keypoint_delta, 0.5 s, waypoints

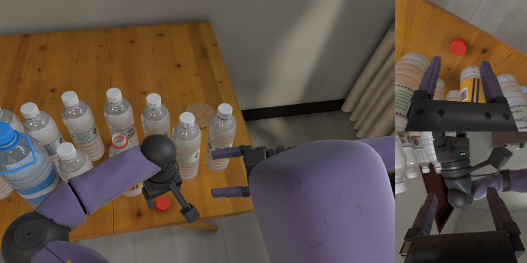R 56 496 276, -95 31 3, -4 0 -100, 68. L -52 634 292, 0 100 0, -87 0 -50, 54. Camera 1431, 3 80 60, 100 -4 0

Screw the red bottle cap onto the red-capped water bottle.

R500500500 L494573517
